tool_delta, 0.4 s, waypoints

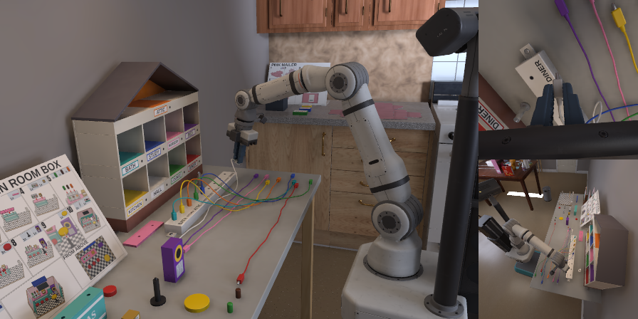R -19 463 1443, -18 98 10, 67 19 -71, 11. Base. Camera 562, -1 31 95, 100 3 0

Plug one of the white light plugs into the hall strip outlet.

R433524504506456533489 B500500500
